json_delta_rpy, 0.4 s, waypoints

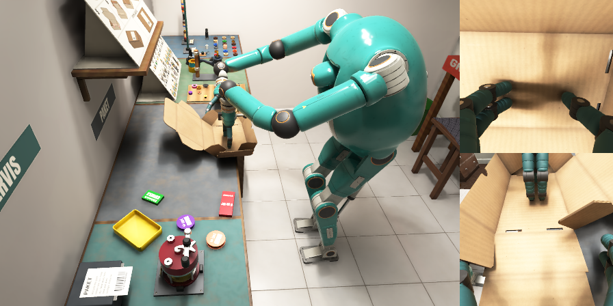R 523 -158 29, -6 80 -59, 100 8 1, 126, tips 0 -88 138, 12 86 139, -12 87 139. L 513 18 19, 0 -1 -100, -5 100 -1, 64, tips 0 41 145, 12 -39 146, -12 -39 146. Base. Camera 550 1109 838, -3 -77 -63, -100 4 0

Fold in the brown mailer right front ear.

{"right": {"position": {"x": 1.9, "y": 2.8, "z": 7.5}, "rotation": {"roll": 0.0, "pitch": 0.0, "yaw": -0.1}, "thumb": {"thumb_x": 0.0, "thumb_y": -3.8, "thumb_z": -3.8}, "index": {"index_x": 0.0, "index_y": -18.6, "index_z": 7.6}, "middle": {"middle_x": 0.0, "middle_y": -18.4, "middle_z": 7.6}}, "left": {"position": {"x": -1.4, "y": 0.8, "z": -6.8}, "rotation": {"roll": 0.1, "pitch": 0.3, "yaw": 0.0}, "grip": 0.54, "thumb": {"thumb_x": 0.0, "thumb_y": 2.0, "thumb_z": 0.4}, "index": {"index_x": 0.0, "index_y": -2.9, "index_z": 0.5}, "middle": {"middle_x": 0.0, "middle_y": -1.8, "middle_z": 1.1}}, "base": {"forward": 0.1, "left": 0.0, "turn_left": 0.0}}
